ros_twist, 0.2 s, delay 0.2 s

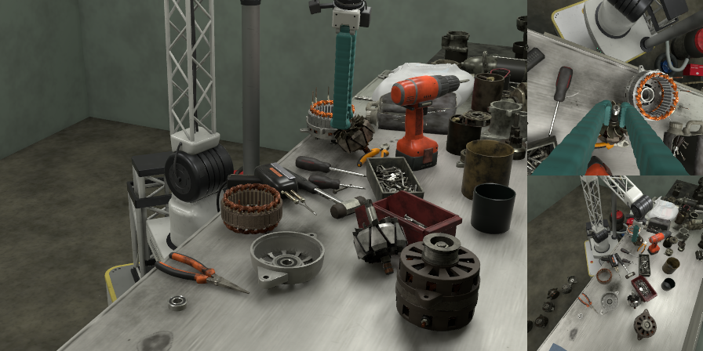R 379 287 109, -29 13 -95, -78 55 31, 16. Camera 1947 -485 715, -86 31 -41, 34 94 0

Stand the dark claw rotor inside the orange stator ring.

twist: {linear: {x: 0.000, y: 0.008, z: 0.004}, angular: {x: -0.05, y: 0.38, z: -0.62}}
gripper: {position: 0.000}
